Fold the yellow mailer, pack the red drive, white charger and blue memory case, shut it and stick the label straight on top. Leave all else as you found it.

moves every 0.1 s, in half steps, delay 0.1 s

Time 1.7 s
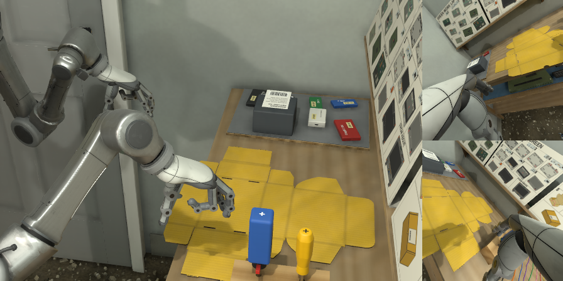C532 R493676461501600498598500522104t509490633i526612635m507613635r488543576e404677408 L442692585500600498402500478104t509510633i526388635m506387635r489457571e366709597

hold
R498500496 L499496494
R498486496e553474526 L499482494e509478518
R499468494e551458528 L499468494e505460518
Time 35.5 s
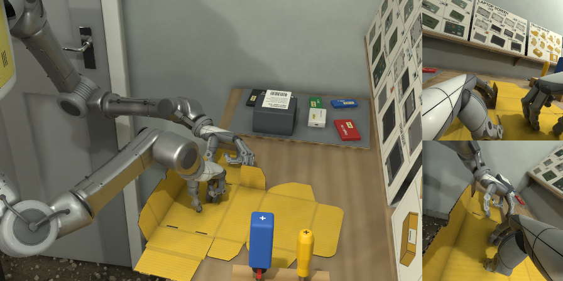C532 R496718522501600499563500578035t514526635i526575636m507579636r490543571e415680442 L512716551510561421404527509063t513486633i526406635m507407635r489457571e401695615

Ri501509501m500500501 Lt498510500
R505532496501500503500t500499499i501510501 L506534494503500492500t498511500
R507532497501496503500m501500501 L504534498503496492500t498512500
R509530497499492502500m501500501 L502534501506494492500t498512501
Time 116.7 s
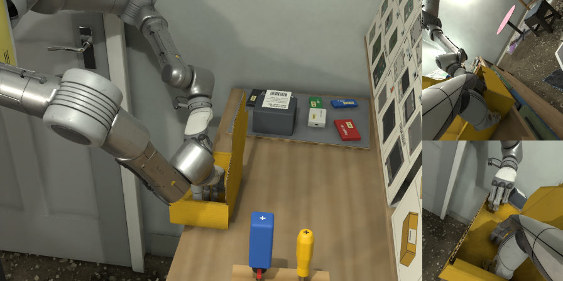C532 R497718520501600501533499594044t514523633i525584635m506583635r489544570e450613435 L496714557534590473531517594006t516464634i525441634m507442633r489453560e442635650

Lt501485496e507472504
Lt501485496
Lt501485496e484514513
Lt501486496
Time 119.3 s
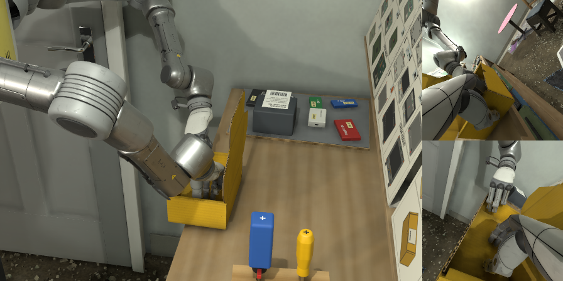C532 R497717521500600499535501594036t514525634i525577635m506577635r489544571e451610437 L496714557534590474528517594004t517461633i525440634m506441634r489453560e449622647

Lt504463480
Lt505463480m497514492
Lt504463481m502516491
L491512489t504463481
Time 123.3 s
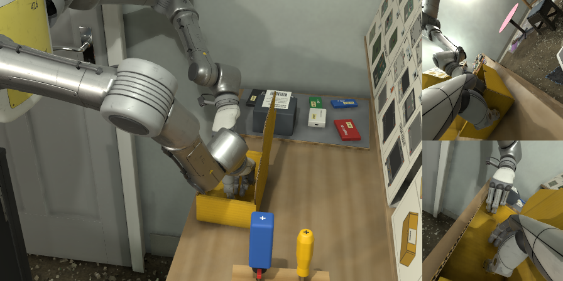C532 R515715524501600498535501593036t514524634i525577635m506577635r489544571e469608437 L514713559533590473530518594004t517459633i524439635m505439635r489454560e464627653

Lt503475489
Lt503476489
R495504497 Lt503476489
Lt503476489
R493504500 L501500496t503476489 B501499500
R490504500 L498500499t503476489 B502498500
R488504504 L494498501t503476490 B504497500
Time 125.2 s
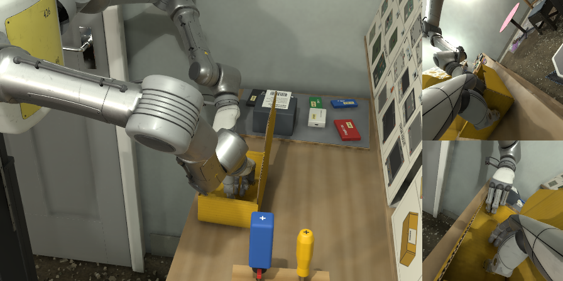C532 R515715524501600499535501594036t514524634i525577635m506577635r489544571e479610431 L514714559533591473529518594004t517459633i525439635m505439634r489454560e462623653

R473506537 L479506531504498498500t502476490 B511482495
R473506540 L472508534501502498500t502476490e477506513 B505475494
R464502531 L458506527498502499500t502476490e483500510 B502469500
R471504514 L464502510t502476490e479502513 B499465504
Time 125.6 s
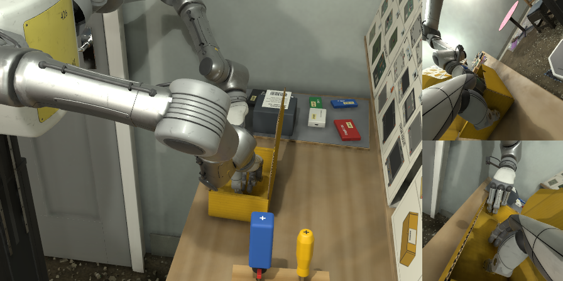C532 R519715529500600498536501593036t514525634i525577635m506577635r489544571e489611434 L520714565533590474529517594004t517460633i525439635m505440634r489454560e467620656

R484512502 L482506495t502474488i498513494m500515491 B496464499
R486510503 L486504495t502474488 B497465483
R486508524 L484512516t502475490m500514492 B498461487
R484506528 L482508517t502476490i497512495 B497461500
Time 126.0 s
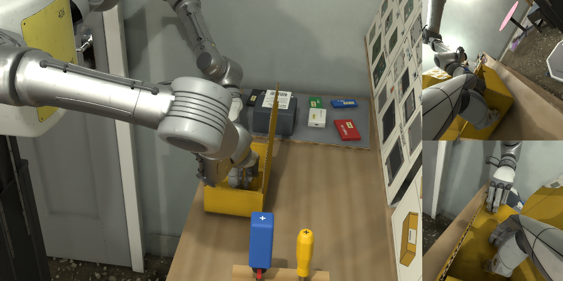C532 R518715529501600499536501593036t514525634i525577635m506577635r489544571e495614432 L518713565534590473529517594004t517460633i526439634m505440634r489453560e470619654

R474502528 L472506520t502476490 B497462507
R464496531 L464500524t502474489i497513495 B500464518
R471498536 L470502533t502476490i498513495 B503468524
R475502536 L475504536t502476490 B506480513
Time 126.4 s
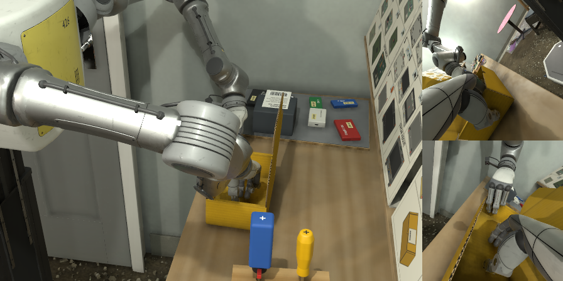C532 R517715521500600500538500593036t514525634i525577635m506577635r489544571e495615428 L517713556533591474531516594004t517459633i524439635m504440634r489454560e466617648

R484502530 L485504533t501477490e495490504 B509492503
R494504515 L497504519499498502500t501476490e499490502 B511498499
R503506495 L505500496t501476490 B511499498
R503504478 L500496478t501476490 B509499497
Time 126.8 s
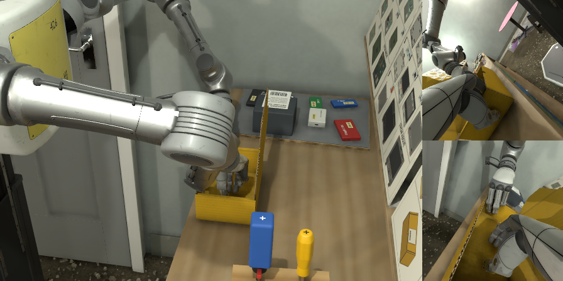C532 R512715527501600497535502594036t514525634i525577635m506577635r489544571e498616427 L511714563535590473528518594004t517459633i525439635m504440634r489454560e460616644

R494500484 L493496478t501474489i498514494m501515491 B506498494
R484496499 L482498490t501476490i498513494m501514492 B504498497
Lt501476490
R489498512 L488502504t501476490
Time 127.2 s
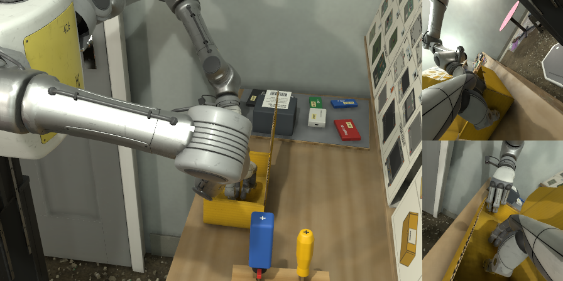C532 R515716522500600499536501593036t514525634i525577635m506577635r489544571e499617423 L515713557534590474528517594004t517460633i525439635m505440634r489454560e464614643

Lt501476490
Lt501476490
Lt501476490
Lt501476490
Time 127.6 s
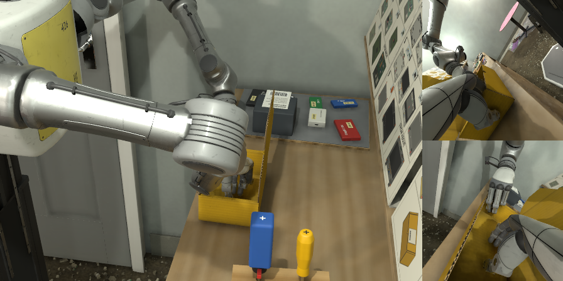C532 R514715524500600498536501593036t514525634i525577635m506577635r489544571e500617424 L513714560534590473528517594004t517460633i525439634m505440634r489453560e463614643

Lt501476490
Lt501476490
Lt501476490
Lt501476490
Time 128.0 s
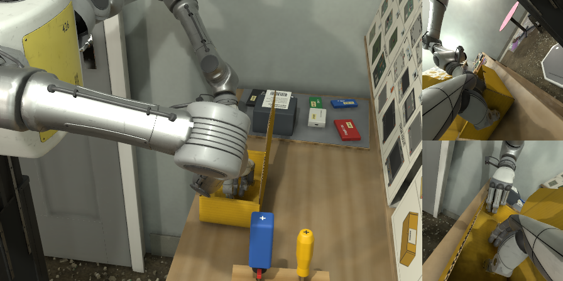C532 R514715524500600499536501593036t514525634i525577635m506577635r489544571e500617424 L514713559534590473528517594004t517460633i525439634m505440634r489453560e463614643

Lt501476490
R498500496 Lt501476490
R503500499 L503502495t501476490
R513500502 L514502497t501476490
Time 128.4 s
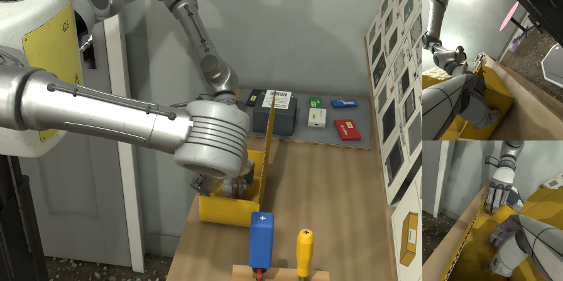C532 R514715524500600499536501593036t514525634i525577635m506577635r489544571e500617424 L514713559534590473528517594004t517460633i525439634m505440634r489453560e463614643

R530502506 L530502501t501476490
R547502510 L546502507t501475489i497513494m500515491
R558502510 L559500509t501475489
R563500511 L564500509t502471487i497515494m500517490
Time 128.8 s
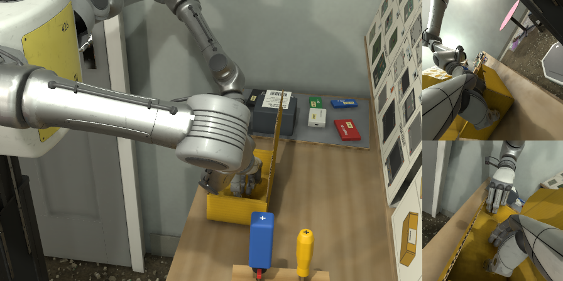C532 R521715525500600499535501593036t514525634i525577635m506577635r489544571e500615427 L520714561534590474528517594004t517460633i525439634m505440634r489453560e464617642

R564500509 L564500509t501471486i498516493e519528486
R564500512 L564500512t501475489i498514494m500515491
R563500511 L565498510t501474489i498512495m495513492
R563500511 L564500512t502470486i497512495m495516491
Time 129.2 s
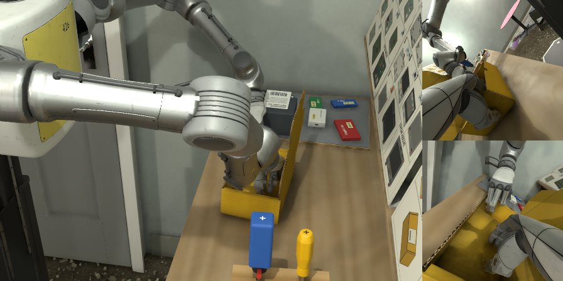C532 R535715528500600498536501593036t514525634i525577635m506577635r489544571e502611436 L534713564534590473528517594003t517460633i526441634m510440634r489454560e469621640

R559502509 L563500511t503466483i497515493m497518489
R555502508 L559500509t502470486i497513494m499516490
R540500505 L544498506t502470486i497514494m500517490
R525498502 L528498505t502470486m499516490e517512485
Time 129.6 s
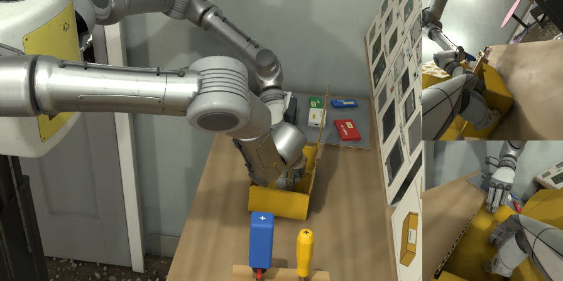C532 R548716531500600499535501594036t514525634i525577635m506577635r489544571e501609448 L548714567534590473528517594003t517460633i526440634m507440634r489454560e474626636

R508500498 L512498501t502470486m499517490e511508491
Lt501476490i497511495m503514492
L498500496t501476490m503513493
Lt501476490m498513492
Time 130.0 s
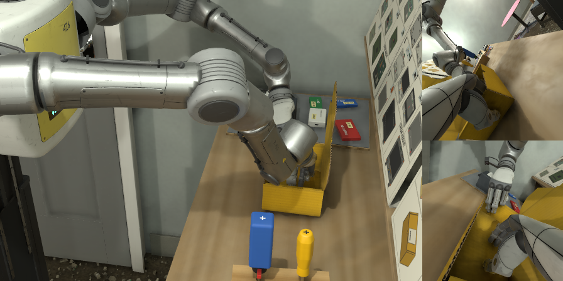C532 R553715532500600499535501594036t514525634i525577635m506577635r489544571e501609453 L552713567534590474528517594004t517460633i526440634m508440634r489454560e476627634

Lt501475490
Lt501476490
L497498498t501476490
L494496501t501476490
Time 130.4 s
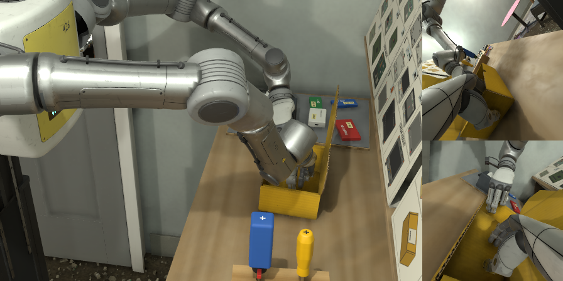C532 R553715532501600499535501593036t514525634i525577635m506577635r489544571e501609453 L552713567534590474528517594004t517460633i524440634m507440634r489454560e476627634

R489502495 L493494503t501476490
L493496500t501476490
Lt501476490m499514492
L497500498t501476490
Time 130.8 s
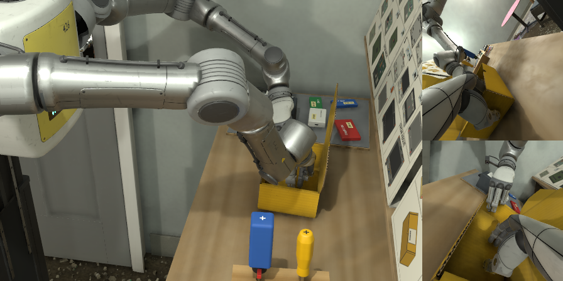C532 R552715532501600499535501594036t514525634i525577635m506577635r489544571e501609452 L551713568534590474528517594004t517460633i524440634m507440634r489454560e475626635

Lt501476490
Lt501479492i499509496m498512493
R493506493499502502500 Lt500491498i500504499m499505498
R496508492 L497498498t500501500i500499500m499500500
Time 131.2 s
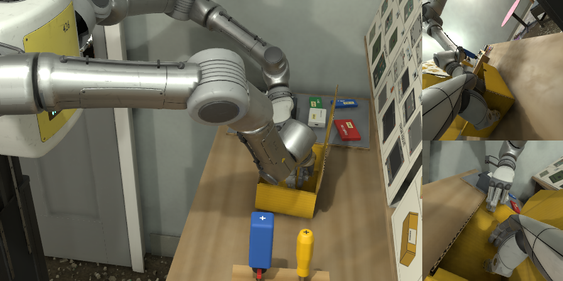C532 R552715532501600499535501593036t514525634i525577635m506577635r489544571e501609452 L551713568534590474528517594004t517460633i525440634m508440634r489454560e475626635

R496512492500504500500e492514540 L496496499
R497516491500506500500e491518538 L496494499503500499500i499499500m500500499
R498520489501506503500e490520544 L496494499t500500499i500499500m501499500
R496522492501504503500e491524549 L496492499t500501500i500498500m501498500
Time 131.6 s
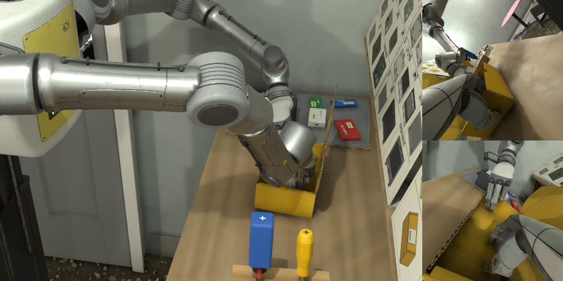C532 R553717532500600498538502593036t514525634i525577635m506577635r489544571e501611452 L551712569534590474528517595008t516462634i525438634m507438634r489454560e475625635

R494522494 L494482501t499506500i500494500m500493500r500501502
R493522493 L496470499502500501500t498510500i500490500m499490500r500501505
R494524491 L501466496508498510500t498512500i501487501m499488501r501503507
R494526491 L507468493515496520500t498512500i501486501m499488501r500502507
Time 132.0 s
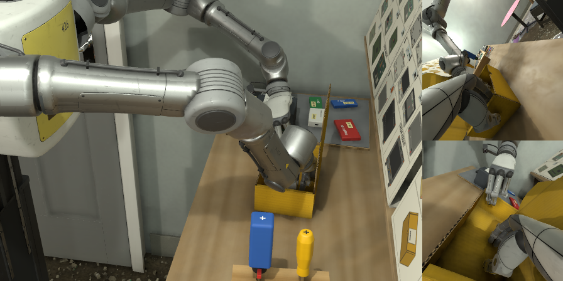C532 R553718532499600499539501592035t514524634i525576635m506576635r489544571e500613453 L550708569534591475528516595019t516468634i525433634m508432634r489455562e474623636

R494528491m501502501 L510468492521494529500t498511501i501487501m499488501r500501505
L510466492524494533500t498509500i500490500m500490500r500500504
Rt500502500i500502501 L509468494522494532500t499506500
Ri500503501 L508468496522494532500m500497500
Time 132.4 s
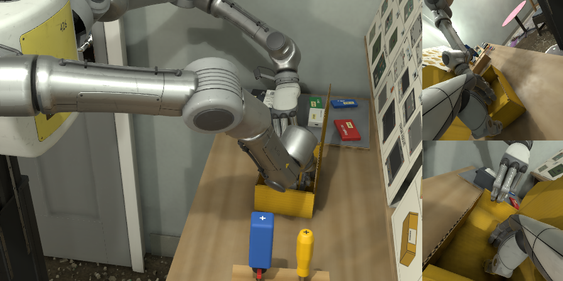C532 R553718532499600499539501592035t514524634i526575635m507575635r489544571e500614454 L551701569518598488523508597048t513481634i526416636m507417635r489456570e481616633

Rm500503501 L511472505516486526500e528482480
L513474516508478517500e512484493
Rm500504502 L516478530499470512500e492486509
Ri500504502 L517482536496464507500e483488515
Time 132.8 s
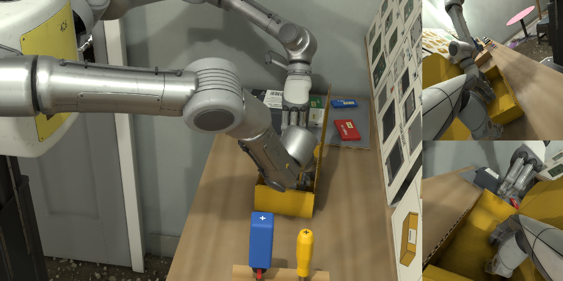C532 R553718532499600499539501592035t514524634i526575635m507575635r489544571e500613454 L553695570501600499512501599054t513484634i525414635m507414635r489457571e486612629

Rt500503500e490524532 L519482540495462504500
L519482540493460503500
Rt501503499i500506501m500505501 L516484537492460504500
Rt501503499i500506501m500505501 L517482538492462504500
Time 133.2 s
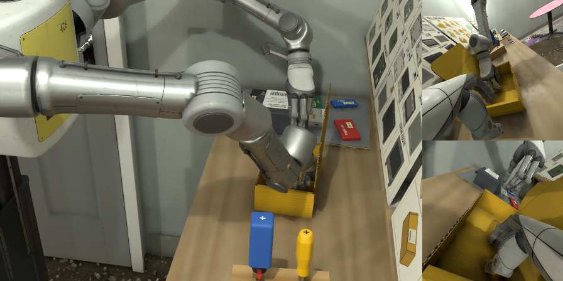C532 R554718532499600499539501592035t514524634i526575635m507576635r489544571e500614453 L556691578497600494486505599054t513484634i525414635m507414635r489457571e482608633

L517484538495462504500
Ri500506502 L517484536495462504500
Rt501504500i500507502e490514547 L517488528494462506500e487488508
Rm501505502 L515494520496462507500
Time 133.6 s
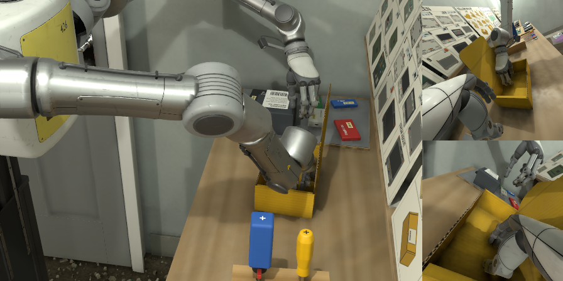C532 R554718532499600500539500592035t514524634i526575635m507576635r489544571e500615452 L560687586496599489459509591054t513484634i525414635m507414635r489457571e477605636

L515498513497462508500
Ri500508501 L512498511497462508500
Ri500509501 L515498510496462507500
Rm500503502 L513500509496462509500
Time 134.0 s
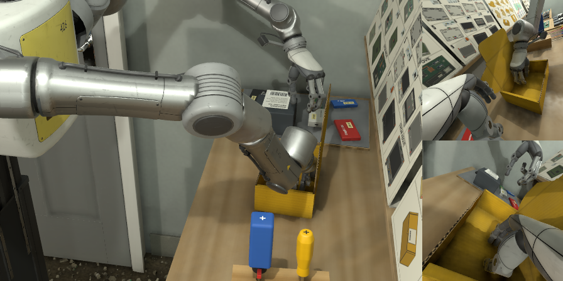C532 R554718532499600500539500592034t515526634i526575635m507577635r489544571e500615452 L563685590495599484436509576054t513484634i525414635m507414635r489457571e474601638

Rt500501500 L513500509496462509500
L512498508497462508500
Ri500509501 L514500505497462508500
Rt500501500 L518500498497462508500
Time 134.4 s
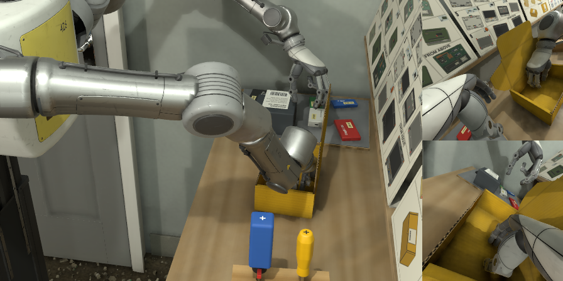C532 R554718532499600500539500592034t515526634i525575635m507577635r489544571e500615452 L565685592494597479417507556054t513484634i525414635m507414635r489457571e473598638

L531502482499462509500
Rt500500501i500509502 L541504465500464510500
Ri501509502 L540504459503472507500e541508475
L528504466502480504500e530508481
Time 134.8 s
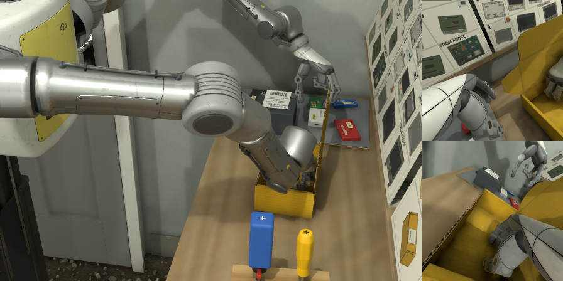C532 R554718532500600500539501592035t515526634i525576635m507577635r489544571e500615453 L572684590493597475405501532054t513484634i525414635m507414635r489457571e477596635

R494528491t500499500 L513504480502488501500e517508490
Rm500502502 L502506489e505504496
hold
Rt500499500i501510501
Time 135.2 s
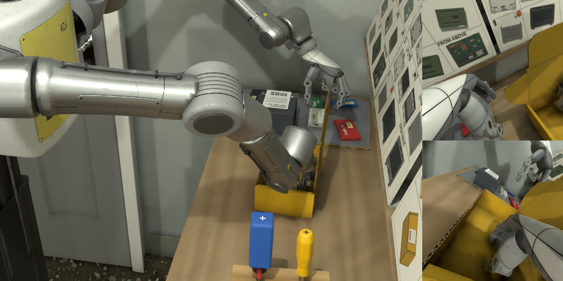C532 R554718532499600500539501592034t514526634i525576636m507577635r489544571e500615453 L576684587493597475403499523054t513484634i525414635m507414635r489457571e481596633

hold
L494504494
Rt500499500i501510501
L496506495
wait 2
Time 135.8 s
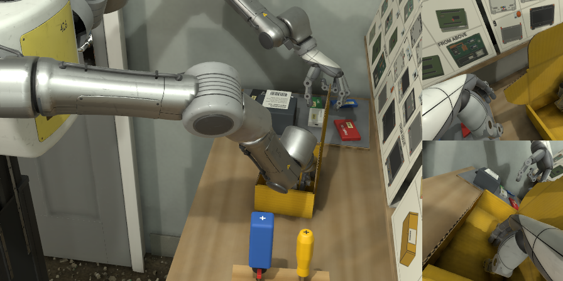C532 R554718532500600500539500592035t514525634i525577635m507576635r489544571e500615453 L576684587494597475403500523054t513484634i525414635m507414635r489457571e481596633

hold
Rm500504502 L497510483
Rt500499500 L495514472
L488512458500502500500
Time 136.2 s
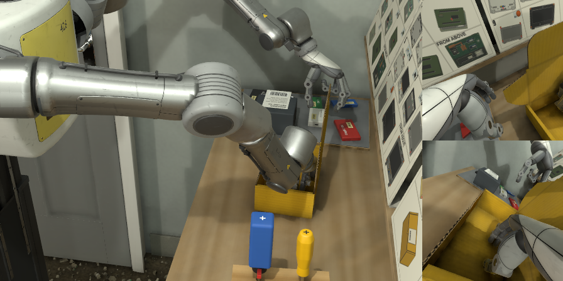C532 R554718532500600500539500592035t514525634i525577635m507576635r489544571e500615452 L577685585494597475403500523054t513484634i525414635m507414635r489457571e481597633

Rm499504502 L479508452
L470506451500502500500
L463508463500502500500
L454508483499500497500
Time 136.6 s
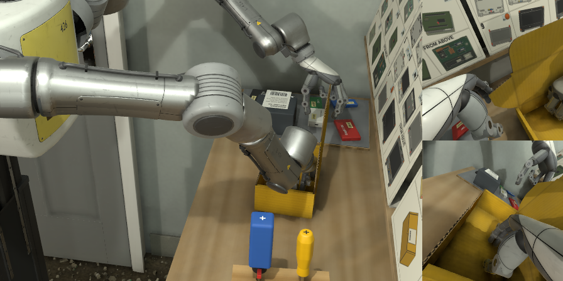C532 R554718532500600500539500592036t514525634i525577635m507576635r489544571e500615452 L573686577494597476403500524054t513484634i525414635m507414635r489457571e481599633

Ri501509502 L445508499499500494500
Rm500504502 L438508502496498492500
L437510493497498491500
Rm500505502 L440510478497498491500i500505500
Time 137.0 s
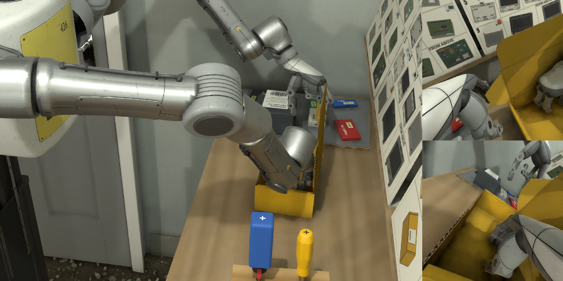C532 R554718532500600500539500592036t514525634i526577635m506576635r489544571e500615452 L563686577499597474403505523056t513484634i525409635m507414635r489457571e473602638

L444510465495498489500i500506500
Rt500499501 L456510451495498489500i500507500
L468512444496498488500i500507500
L487512438496498488500i501506500
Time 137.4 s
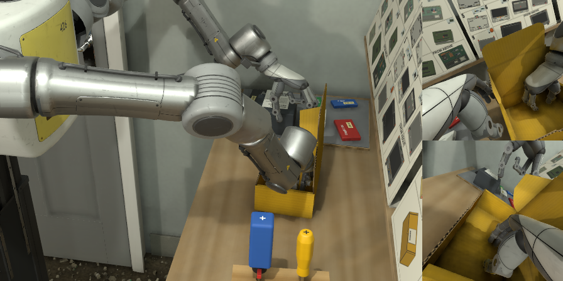C532 R554718532500600500539500592035t514525634i526577636m507576636r489544571e500615452 L553686570508596473403514520055t513485634i525413636m507414635r489457571e465609643

L502512436496498488500e508548491
Rm500505501 L520510441495498489500e517544485
L530508448497498491500
Ri501508501 L540508459497498491500i501499500
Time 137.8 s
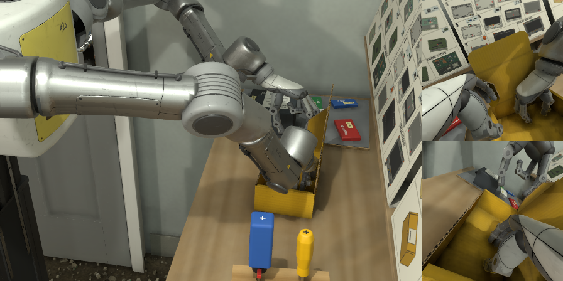C532 R554718532499600500539500592035t514525634i526577636m507577636r489544571e500615453 L555688559517594470404523517052t513485634i526418636m507414635r489457571e467620641

L546508468498498489500i501498500
L547508476498498489500i500497500
Rt500497500m501503501 L540506484497498491500i499497500
L504502498499500497500m501497500
